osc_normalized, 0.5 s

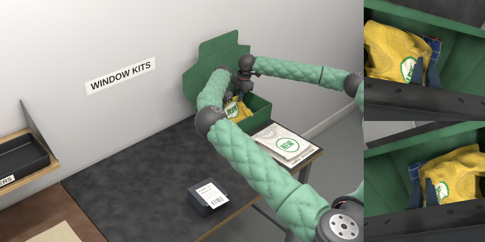R 970 -307 94, 10 8 -99, -99 0 -10, 7. L 968 -179 91, 10 -8 -99, 99 2 10, 7. Base. Camera -202 983 1223, 63 -50 -59, -63 -78 -2

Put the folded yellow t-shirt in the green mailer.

[0.080, 0.002, -0.080, 0.010, -0.065, 0.006, 0.90, 0.080, -0.001, -0.072, -0.005, -0.071, -0.006, 0.90, 0.000, 0.000, 0.000]
